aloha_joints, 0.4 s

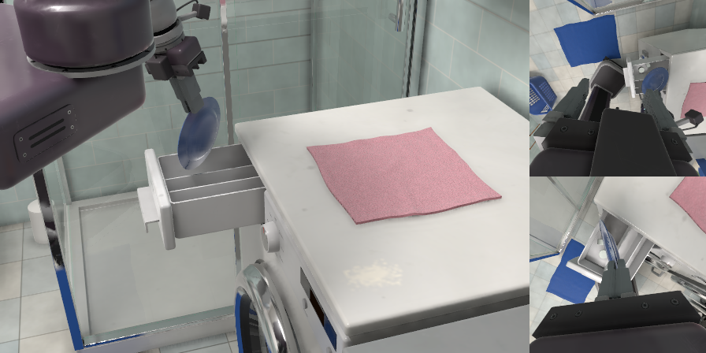R joints -31 33 60 64 -44 22 -105, 441 -30 955, 23 -16 -96, -7 -99 15, 4. L joints -4 32 6 105 0 37 28, 460 161 1129, 0 0 -100, 41 -91 0, 94. Torso joints 890. Camera -428 -673 1453, 74 43 -52, 49 -87 -3
[-0.070, 0.561, 0.110, 1.833, 0.002, 0.639, 0.486, 1.00, -0.536, 0.569, 1.046, 1.123, -0.769, 0.384, -1.838, 0.04, 0.890]

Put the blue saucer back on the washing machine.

[-0.070, 0.584, 0.067, 1.858, 0.002, 0.635, 0.486, 1.00, -0.529, 0.453, 1.298, 0.885, -0.609, 0.458, -2.007, 0.00, 0.890]
